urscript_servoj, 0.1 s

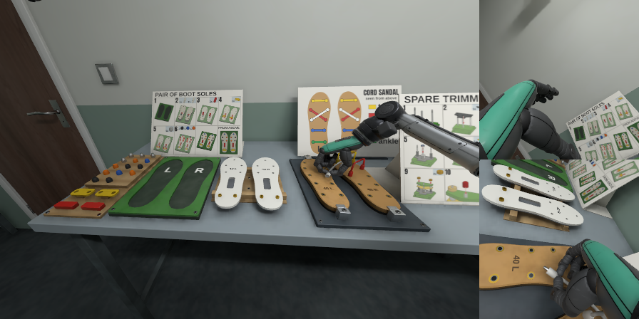R joints 105 35 -70 45 110 -85 -49, 683 -231 31, -14 8 -99, 47 89 0, 0, tips 18 37 106, 20 52 108, 6 43 69, -10 40 61, -21 40 56. L joints 148 66 -64 118 67 -84 49, 475 236 453, 76 1 -66, -66 0 -76, 96, tips 15 12 123, 21 -106 124, 4 -106 125, -13 -107 122, -28 -104 102. Torso joints 118. Base. Head 5 10. Camera 233 8 325, 88 8 -47, 8 -100 -3
servoj([1.8253, 0.6066, -1.2177, 0.7882, 1.9113, -1.4773, -0.8514]) # right
rq_move(255) # right
set_thumb([0.018, 0.037, 0.106]) # right
set_index([0.020, 0.052, 0.108]) # right
set_middle([0.006, 0.043, 0.069]) # right
set_ring([-0.010, 0.040, 0.061]) # right
set_little([-0.021, 0.040, 0.056]) # right
servoj([2.5895, 1.1459, -1.1155, 2.0516, 1.1679, -1.4705, 0.8543]) # left
rq_move(0) # left
set_thumb([0.015, 0.012, 0.123]) # left
set_index([0.021, -0.106, 0.124]) # left
set_middle([0.004, -0.106, 0.125]) # left
set_ring([-0.013, -0.107, 0.122]) # left
set_little([-0.028, -0.104, 0.102]) # left
set_torso([0.118])
set_base([0.000, 0.000, 0.0000])
set_head([0.0848, 0.1830])

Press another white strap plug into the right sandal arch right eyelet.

servoj([1.8377, 0.6163, -1.2110, 0.7935, 1.9106, -1.4949, -0.8456]) # right
set_thumb([0.018, 0.045, 0.102]) # right
set_index([0.020, 0.044, 0.103]) # right
set_middle([0.006, 0.043, 0.066]) # right
set_ring([-0.010, 0.040, 0.058]) # right
set_little([-0.021, 0.040, 0.054]) # right
set_head([0.0827, 0.1836])
